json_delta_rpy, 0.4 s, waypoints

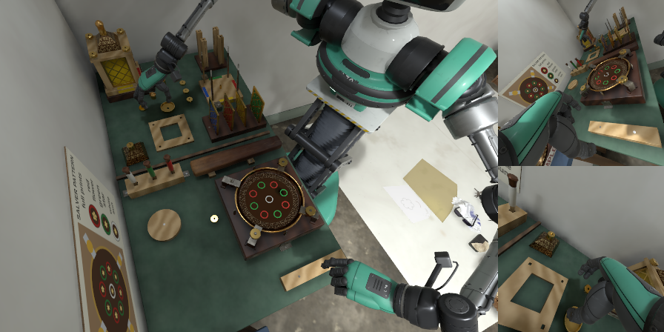R 494 -475 108, -2 0 -100, 90 -44 -2, 67, tips 15 6 124, 24 87 125, 6 88 125, -10 41 66, -21 39 59. L 516 320 178, 5 -18 -98, -24 95 -18, 48, tips 15 -4 125, 15 -89 125, 6 -44 74, -9 -40 66, -21 -39 59. Base. Camera 755 188 805, -40 -31 -86, -71 70 8

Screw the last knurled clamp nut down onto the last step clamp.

{"right": {"position": {"x": 14.9, "y": -104.9, "z": -62.5}, "rotation": {"roll": -0.4, "pitch": -0.5, "yaw": -5.6}, "thumb": {"thumb_x": 0.1, "thumb_y": 0.1, "thumb_z": 0.0}, "index": {"index_x": 0.0, "index_y": 0.2, "index_z": 0.0}, "middle": {"middle_x": 0.4, "middle_y": 0.6, "middle_z": 0.0}, "ring": {"ring_x": 0.0, "ring_y": 0.0, "ring_z": 0.1}, "little": {"little_x": -0.6, "little_y": 0.0, "little_z": 0.1}}, "left": {"position": {"x": 0.2, "y": 0.1, "z": -0.1}, "grip": 0.49, "thumb": {"thumb_x": 0.1, "thumb_y": -0.1, "thumb_z": 0.0}, "index": {"index_x": 0.0, "index_y": -0.5, "index_z": 0.0}, "middle": {"middle_x": 0.0, "middle_y": 0.0, "middle_z": 0.1}, "ring": {"ring_x": 0.0, "ring_y": -0.1, "ring_z": 0.0}, "little": {"little_x": 0.1, "little_y": 0.0, "little_z": 0.6}}, "base": {"forward": -0.1, "left": 0.0, "turn_left": 0.0}}
